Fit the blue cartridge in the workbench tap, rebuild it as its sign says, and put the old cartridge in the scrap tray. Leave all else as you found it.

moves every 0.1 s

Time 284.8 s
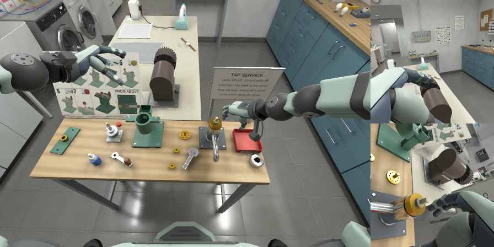C553 R543616336507599511432497573060t513503605i520576605m505576605r492534555e589520272 L455566344573564525511525404081t513511603i520411604m505411605r492466555e382548251 E500553

R463494526496518505500
R470504520496517504500
R483512512496516504500
R494519505497515504500
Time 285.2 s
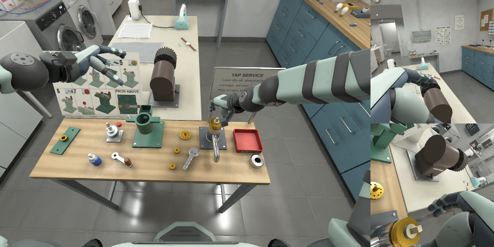C553 R532620343504600504453499588060t513503605i520576605m505576605r492534556e575521280 L455566344573564525511524404081t513511603i520411604m505411605r492466555e382548250 E500553

R500524500498514503500m500499500
R502524499498512503500t500503500i500497500m500497500
R502522499498510503500t500506500i500498500r500500499
R501514499498521502500t500499500i500501500m500499500
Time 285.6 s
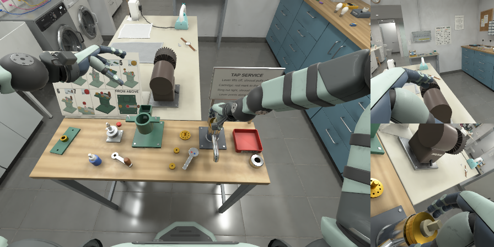C553 R532630344500600500471500596054t513507605i520574605m505573605r492534555e571526286 L455566344573564525511525404081t513511603i520411604m505411605r492466555e382548251 E500553

R501506499498538500500t500501500i501500500m500499500
R500501499499549500500t500508500i500495500m500496500
R499500499500553500500t500503500i500497500m500497500
R501500500500554499500t500504500i500496500m500495500
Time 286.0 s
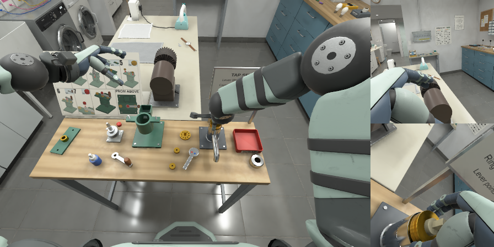C553 R532630344500600500543500591049t512509605i520571606m505570605r492534555e552528290 L455566344573564525511525404081t513511603i520411604m505411605r492466555e382548251 E500553

R503499500499555499500t500498500i500496500m500495500
R503499499500541500500i500495500m500495500
R502500499500519500500i500495500m500495500
Ri500495500m500501500
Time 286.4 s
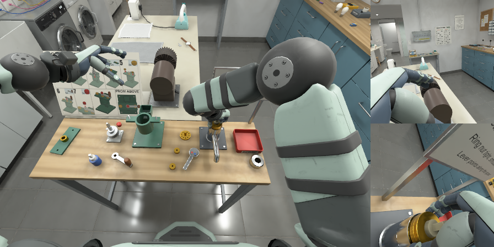C553 R533630344500600500580500560045t512508605i520565606m505566605r492534555e539534291 L456566344573564525511524404081t513511603i520411604m505411605r492466555e382548250 E500553

Ri500495500m500501500
Ri500494500
Rt501509499i499495499m500494499
R500499499500494500500t501520497i499490497m500489497r500500498
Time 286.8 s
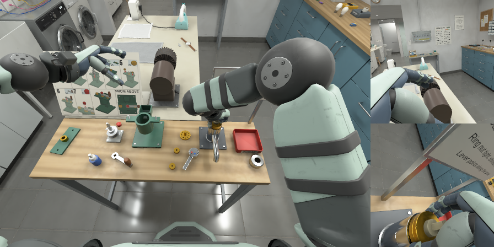C553 R532630344500600500579500561043t513509604i520564606m505566605r492534555e539534292 L455566344573564525511525404081t513511603i520411604m505411605r492466555e382548250 E500553

R500499498501474500500t502529494i498485496m500486496e519490498
R500498498501455501500r500500498
R500498498501447501500t502529493i498483496m500484495r500500498
R500498498501446501500t501528493r500500498
